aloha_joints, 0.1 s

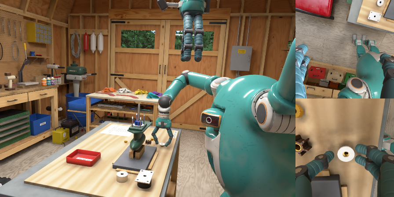R joints 76 87 -86 132 -101 66 76, 324 -293 37, 1 1 -100, -98 20 -1, 38, tips 0 -28 146, 12 27 147, -12 27 146. L joints 10 144 30 88 -34 109 -64, 305 316 504, 0 0 -100, 0 -100 0, 126, tips 0 75 145, 12 -74 147, -12 -74 147. Torso joints 475. Base. Camera 384 862 485, 3 -98 -17, -100 -4 5
[0.181, 2.506, 0.517, 1.529, -0.585, 1.901, -1.113, 1.00, 0.000, 0.075, 0.145, 0.012, -0.074, 0.147, -0.012, -0.074, 0.147, 1.323, 1.517, -1.495, 2.305, -1.769, 1.153, 1.326, 0.30, 0.000, -0.028, 0.146, 0.012, 0.027, 0.147, -0.012, 0.027, 0.146, 0.475, 0.000, 0.000, 0.000]

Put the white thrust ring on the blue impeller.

[0.181, 2.505, 0.517, 1.529, -0.585, 1.901, -1.113, 1.00, 0.000, 0.075, 0.145, 0.012, -0.074, 0.147, -0.012, -0.074, 0.147, 1.318, 1.513, -1.496, 2.303, -1.775, 1.151, 1.331, 0.30, 0.000, -0.029, 0.146, 0.012, 0.028, 0.147, -0.012, 0.027, 0.146, 0.475, 0.000, 0.000, 0.000]
